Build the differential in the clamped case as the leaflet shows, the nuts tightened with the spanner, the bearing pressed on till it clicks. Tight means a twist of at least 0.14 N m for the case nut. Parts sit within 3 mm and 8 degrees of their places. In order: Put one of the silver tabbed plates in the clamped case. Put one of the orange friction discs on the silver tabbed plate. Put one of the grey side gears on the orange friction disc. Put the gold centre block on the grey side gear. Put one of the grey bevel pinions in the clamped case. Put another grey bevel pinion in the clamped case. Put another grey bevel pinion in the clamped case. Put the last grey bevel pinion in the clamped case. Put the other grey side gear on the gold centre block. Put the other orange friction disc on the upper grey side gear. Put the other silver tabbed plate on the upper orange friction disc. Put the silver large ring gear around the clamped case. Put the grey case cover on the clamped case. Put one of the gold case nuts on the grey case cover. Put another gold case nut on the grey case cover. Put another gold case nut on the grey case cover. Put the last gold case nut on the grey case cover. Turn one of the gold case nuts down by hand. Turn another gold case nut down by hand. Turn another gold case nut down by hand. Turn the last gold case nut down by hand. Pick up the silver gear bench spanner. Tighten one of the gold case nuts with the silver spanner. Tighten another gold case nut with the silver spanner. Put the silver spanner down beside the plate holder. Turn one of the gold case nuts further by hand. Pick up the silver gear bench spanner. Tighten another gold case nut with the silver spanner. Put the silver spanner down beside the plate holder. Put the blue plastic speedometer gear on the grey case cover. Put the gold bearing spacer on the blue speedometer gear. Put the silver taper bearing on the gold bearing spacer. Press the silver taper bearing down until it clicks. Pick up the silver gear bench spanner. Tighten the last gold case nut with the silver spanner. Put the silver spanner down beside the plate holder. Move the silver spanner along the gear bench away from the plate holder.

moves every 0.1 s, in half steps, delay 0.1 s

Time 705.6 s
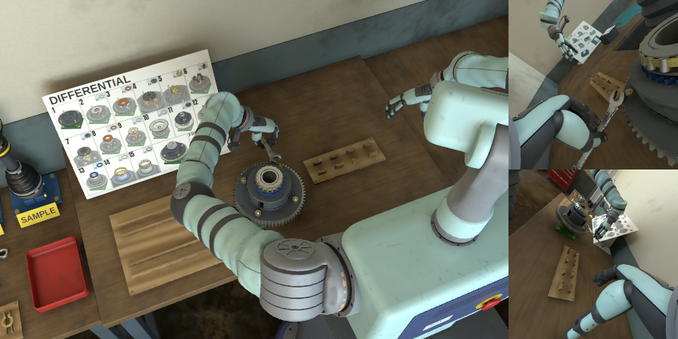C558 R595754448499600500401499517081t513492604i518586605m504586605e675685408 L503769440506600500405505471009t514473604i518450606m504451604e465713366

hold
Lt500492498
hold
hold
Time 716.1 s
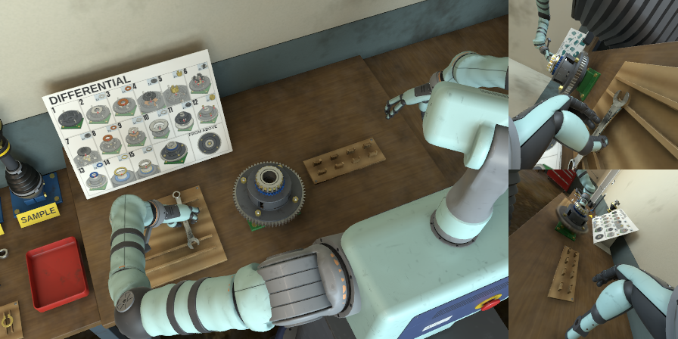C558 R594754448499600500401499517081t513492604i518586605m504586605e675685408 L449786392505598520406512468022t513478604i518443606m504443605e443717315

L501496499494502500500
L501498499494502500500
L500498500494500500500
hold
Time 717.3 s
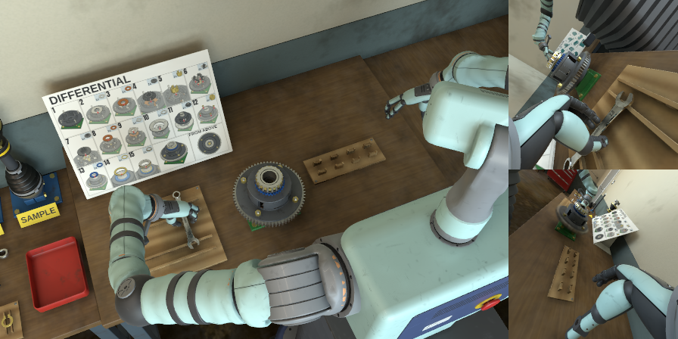C558 R594754448499600500401499517081t513492604i518586605m504586605e675685408 L449786393506599509406509468022t513478604i518443606m504443605e443716320

L501496499494500500500
L500496500494500500500
hold
L500498500497502500500
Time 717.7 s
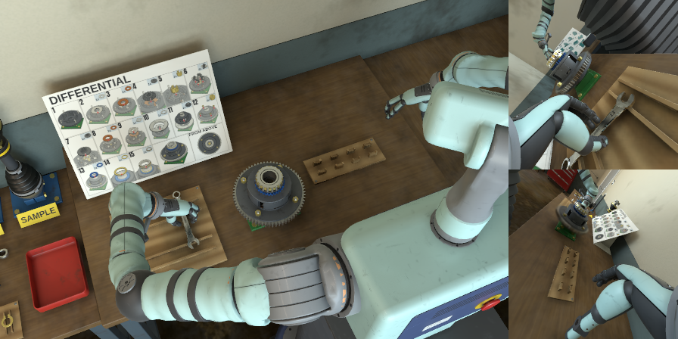C558 R594754448499600500401499517081t513492604i518586605m504586605e675685408 L449786393507600506406508468022t513478604i518443606m504443605e443716322

L500498500494502500500
L501498499494500500500
L503496500496500498500
L501496501496500498500
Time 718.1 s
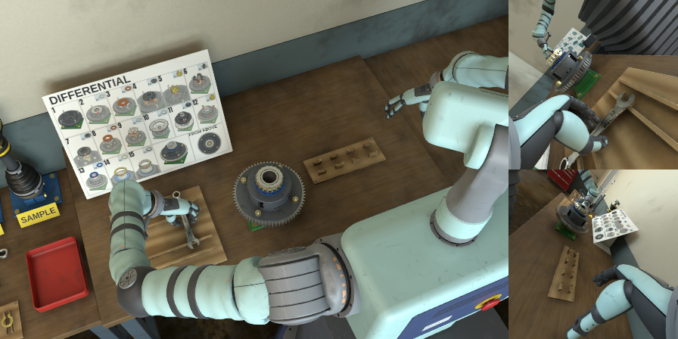C558 R594754448499600500401499517081t513492604i518586605m504586605e675685408 L449786393508600502405508468022t513478604i518443606m504443605e443715324

hold
L500498497499500501500
hold
hold
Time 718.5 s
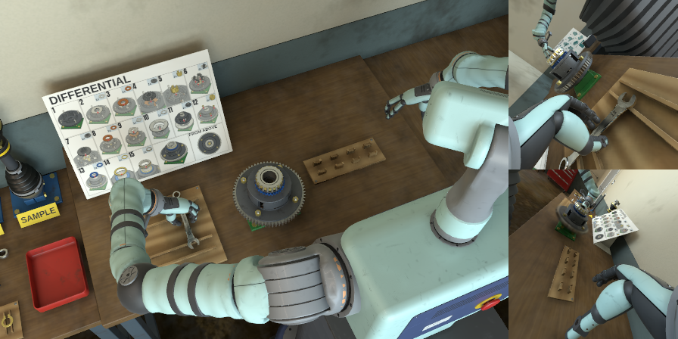C558 R594754448499600500401499517081t513492604i518586605m504586605e675685408 L449786393507600500405507468022t513478604i518443606m504443605e443715325

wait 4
Lt500495500i500507499m500505500
hold
Li500507500m500505500
Lt500496500i500504500m500505500
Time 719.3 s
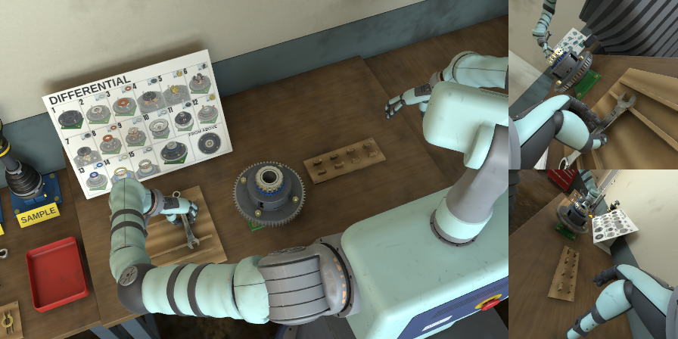C558 R594754448499600500401499517081t513492604i518586605m504586605e675685408 L449786393507600500405507468012t513474604i518449605m504448605e443715325

Lt500499500i500501500m499500500
Lt500495498i500502498m500500499
Lt501492497i499504498m500501499
hold
Li499505498m500503499
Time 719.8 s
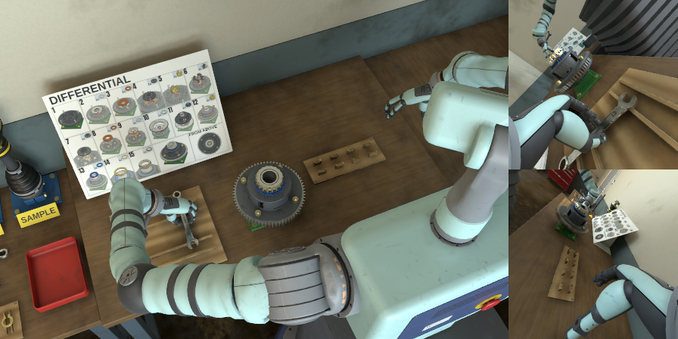C558 R594754448499600500401499517081t513492604i518586605m504586605e675685408 L449786393507600500405507468010t513472604i518450605m504449605e443715325

Li500506498
hold
Li500505499
hold
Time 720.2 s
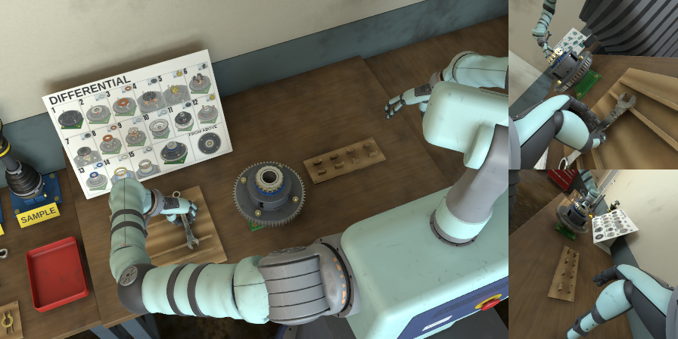C558 R594754448499600500401499517081t513492604i518586605m504586605e675685408 L449786393507600500405507468010t513472604i518450605m503449605e443715325

L501492499
L501484499
L501476501
L503468506
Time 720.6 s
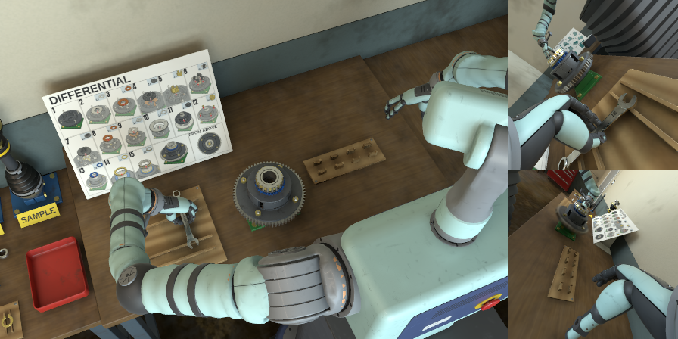C558 R594754448499600500401499517081t513492604i518586605m504586605e675685408 L449784393507600500405507468010t513472604i518450605m503449605e442714325

L506462516500498500500e491480511
L512460535500496497500
L518456553500496497500
L523448568501494499500
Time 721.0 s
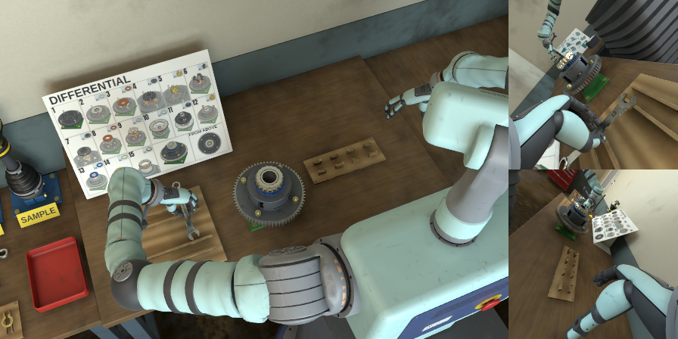C558 R594754448499600500401499517081t513492604i518586605m504586605e675685408 L451777399508600500406508466010t513472604i518450605m503449605e442711329

L531444577501492499500
L542444580501492499500
L557450575
L570458569
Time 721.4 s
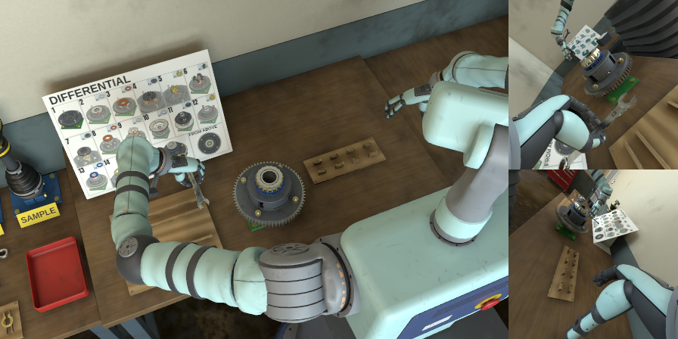C558 R594754448499600500401499517081t513492604i518586605m504586605e675685408 L459766416509600501408509462010t513472604i518450605m503449605e444708341

L578466567
L581472564
L586482560e535494563
L590496556500504500500
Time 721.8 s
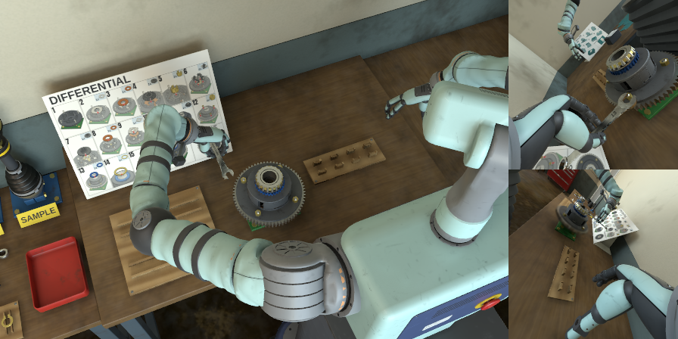C558 R595754448499600500401499517081t513492604i518586605m504586605e675685408 L476759431509600501408509462010t513472604i518450605m503449605e451707354

L589508549501506499500
L580520538503506500500
L567526526503506500500
L550528514500506500500
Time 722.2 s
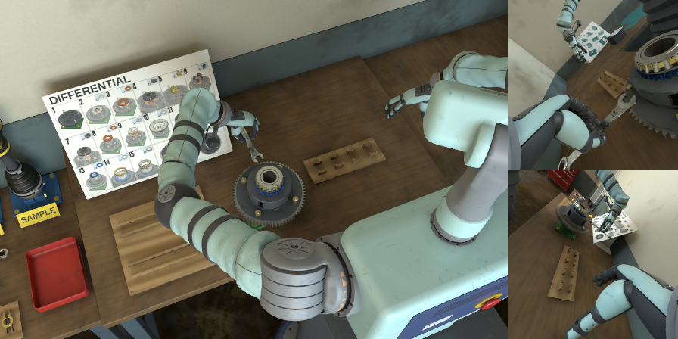C558 R595754448499600500401499517081t513492604i518586605m504586605e675685408 L494763442509600501406509466010t513472604i518450605m503449605e462710365

L534522505500504500500
L517514495
L506508492
hold
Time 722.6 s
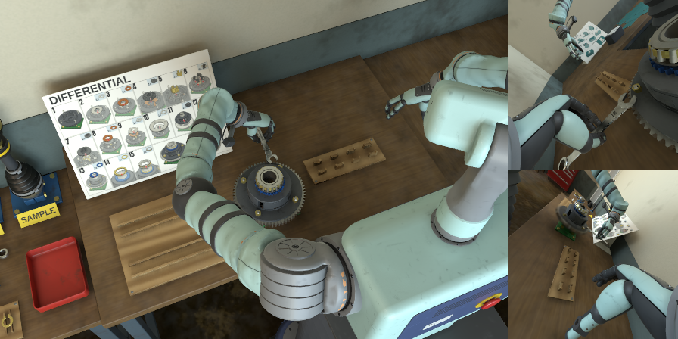C558 R595754448499600500401499517081t513492604i518586605m504586605e675685408 L501768443509600500406509468010t513472604i518450605m503449605e465712367

Lt500494499
hold
hold
hold
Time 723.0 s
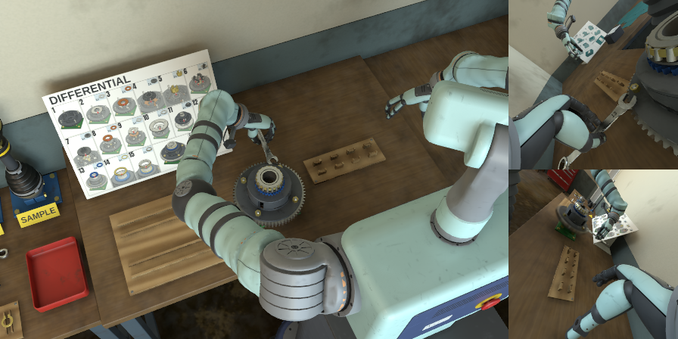C558 R595754448499600500401499517081t513492604i518586605m504586605e675685408 L501768443509600500406509468010t513473604i518450605m503450605e465712367

hold
hold
L499496496
hold
L499498496
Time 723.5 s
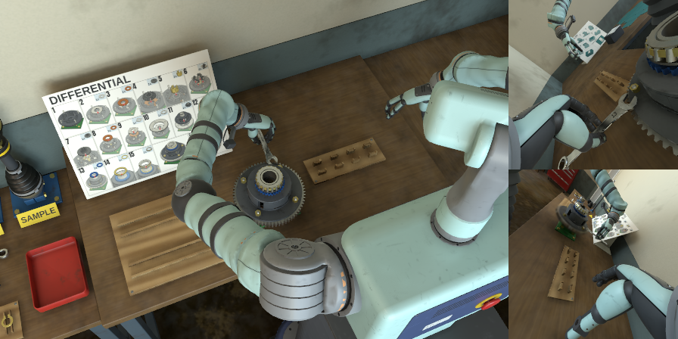C558 R595754448499600500401499517081t513492604i518586605m504586605e675685408 L501768443509600500406509468010t512473604i518450605m503450605e465712367

hold
Lt501492498i500506498
hold
hold
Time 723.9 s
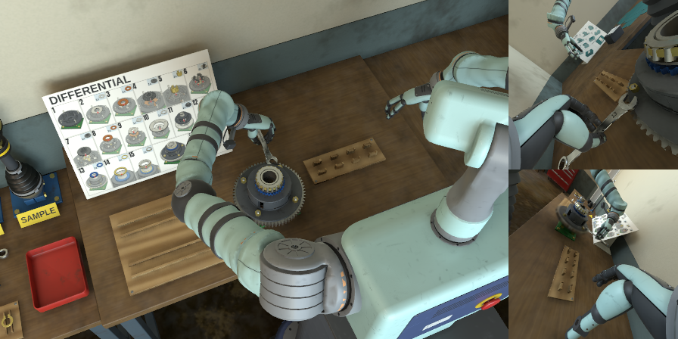C558 R595754448499600500401499517081t513492604i518586605m504586605e675685408 L501768442509600500406509468010t513472604i518450605m503450605e465712367

L503496497500498503500
L504498496497498505500
L504498496496498504500
L506498495497498503500
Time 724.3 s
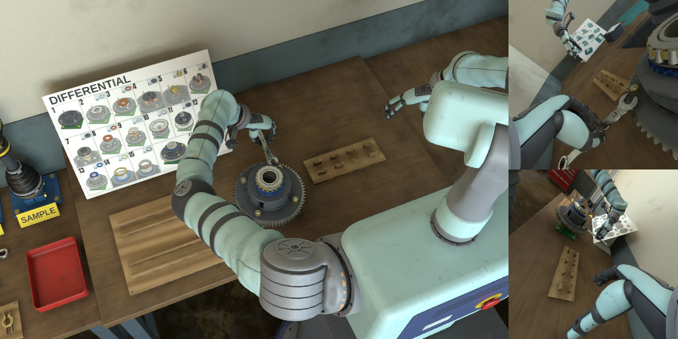C558 R595754448499600500401499517081t513492604i518586605m504586605e675685408 L502769442506600499406506467010t513472604i518451605m503450605e465712367

L506496492
L503496489
L502496490
L503496492
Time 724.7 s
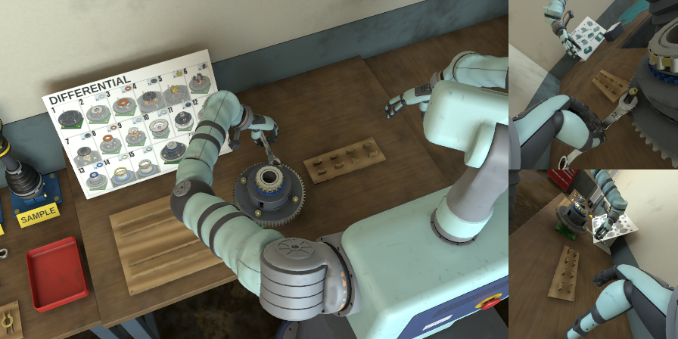C558 R595754448499600500401499517081t513492604i518586605m504586605e675685408 L503769441506600498406505466010t513472604i518451605m503450605e464712366

L503496492
hold
L502498496
hold
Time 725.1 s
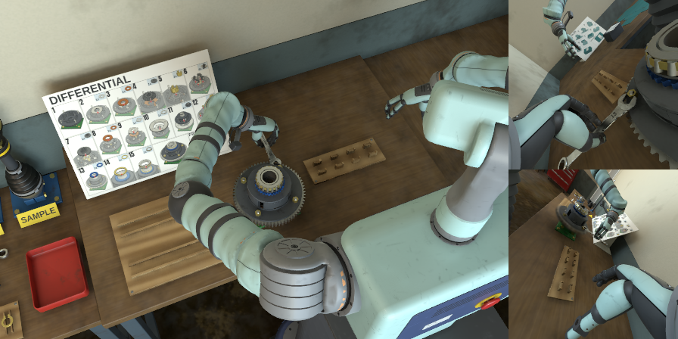C558 R595754448499600500401499517081t513492604i518586605m504586605e675685408 L503769440506600498406505466010t512473604i518451605m503450605e464712366

hold
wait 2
L499496496
L500496494
L502496493
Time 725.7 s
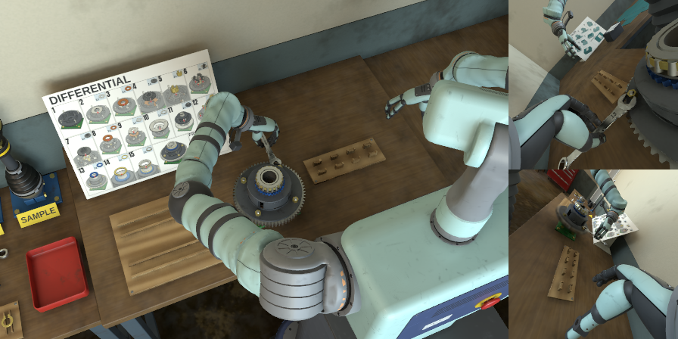C558 R595754448499600500401499517081t513492604i518586605m504586605e675685408 L503769440506600498406505466010t512473604i518450605m503450605e464712366

L502496493
L502496493
hold
hold
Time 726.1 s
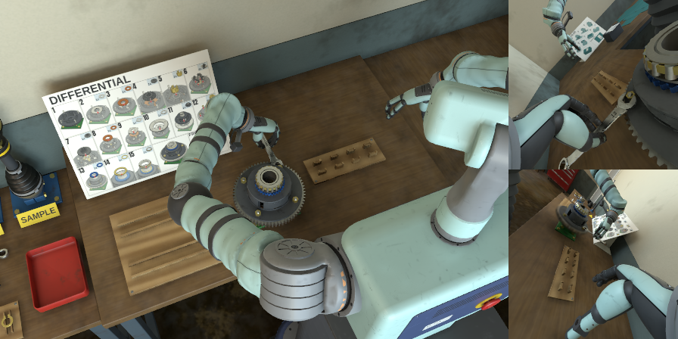C558 R595754448499600500401499517081t513492604i518586605m504586605e675685408 L504769439506600498406505466010t513473604i518450605m503450605e463712365

hold
hold
L500496494
L503496492503500500500
L503496489
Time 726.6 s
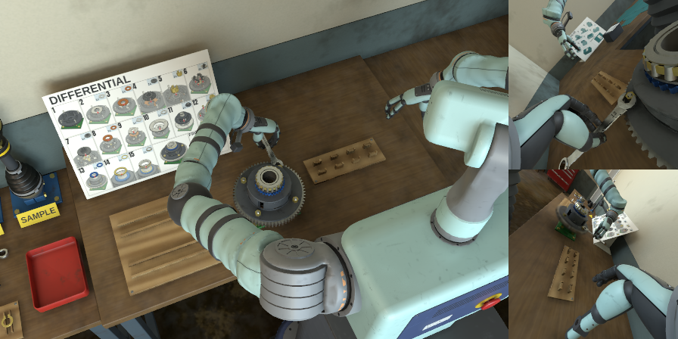C558 R595754448499600500401499517081t513492604i518586605m504586605e675685408 L504769439506600498406505466010t513473604i518450605m503450605e463712364

L505496490503502500500
L509498495503512500500
L514496501500524500500
L515496502500528500500
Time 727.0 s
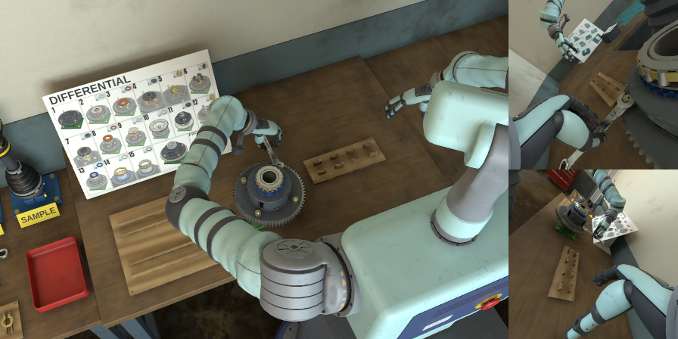C558 R595754448499600500401499517081t513492604i518586605m504586605e675685408 L506769438506600500404505472009t513473604i518450605m503450605e464713366

L518496502500528500500
L518496500500530500500
L518496500500528500500
L511496498500516500500
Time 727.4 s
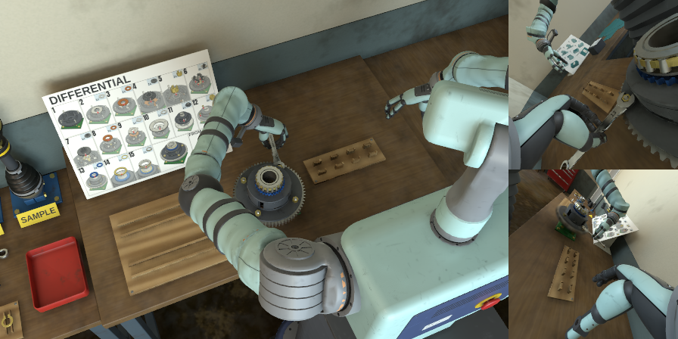C558 R594754448499600500401499517081t513492604i518586605m504586605e675685408 L509769439505600498400505494010t513473605i518451605m504451604e471712372

L506494497500506500500t501491497m500500501
hold
hold
Li499505499m500502499
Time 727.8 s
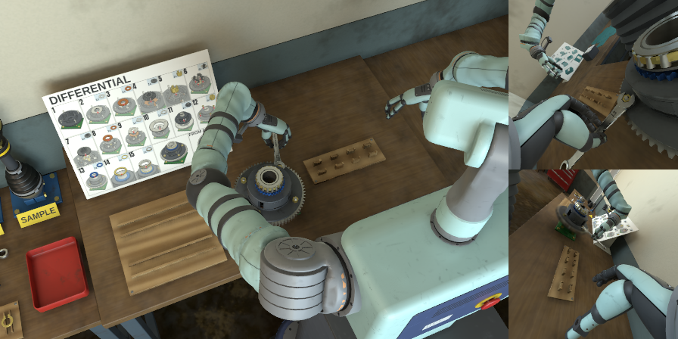C558 R595754448499600500401499517081t513492604i518586605m504586605e675685408 L510769439505600498400505499010t513473604i518451605m503450605e472711373

hold
L506496497501508499500
L510496496501516499500
L513496496500518500500
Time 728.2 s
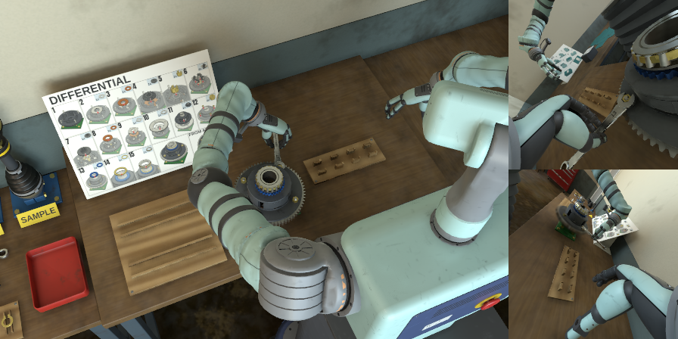C558 R595754448499600500401499517081t513492604i518586605m504586605e675685408 L511769439506600498400506505010t513474604i517451605m503451605e474711374

L511496498500516500500
L507496496500512500500
L504496496
hold
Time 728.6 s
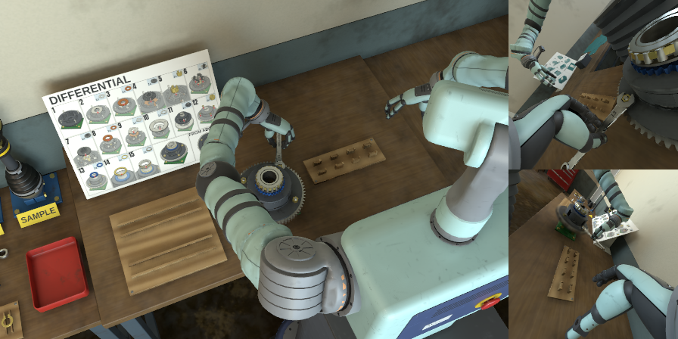C558 R595754448499600500401499517081t513492604i518586605m504586605e675685408 L512769439505600497401506513010t513474604i517452605m503451605e477710376

hold
L500496497496500501500
L501498499491500502500
hold
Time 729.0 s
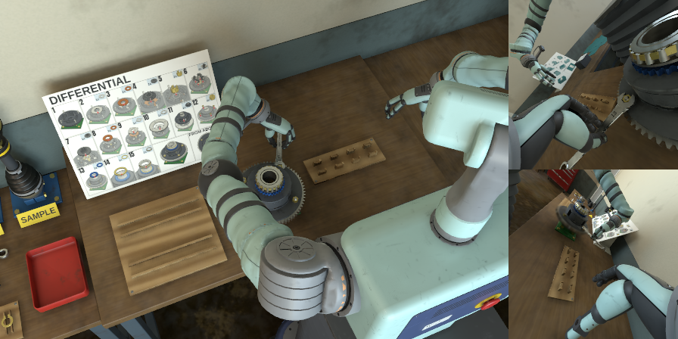C558 R595754448499600500401499517081t513492604i518586605m504586605e675685408 L512769439505600494401505513009t513474604i517451605m503451605e479710378

L500496497
L497494497500496500500
L495494497500492500500
L492496497500490500500t499491497i500504498
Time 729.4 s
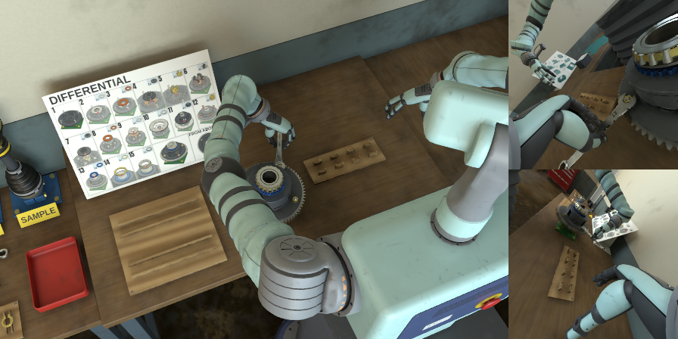C558 R595754448499600500401499517081t513492604i518586605m504586605e675685408 L512769439504600493401505510009t513473604i517451606m503451605e479710377

L492496497500488500500
L492496497500488500500
L493498495500490500500
L496498496500494500500
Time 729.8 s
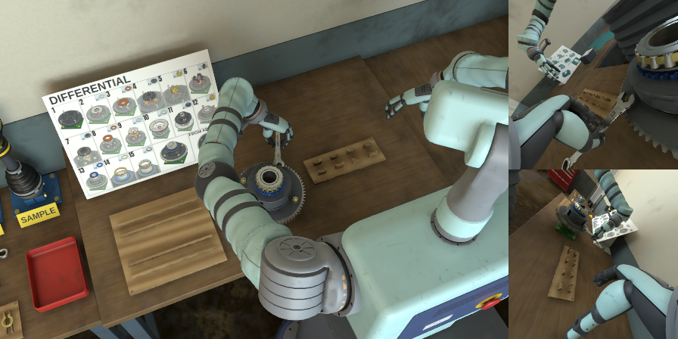C558 R595754448499600500401499517081t513492604i518586605m504586605e675685408 L511769439505600494400505502009t512473604i517451605m503450605e476710375

L497496497
hold
hold
L499496499
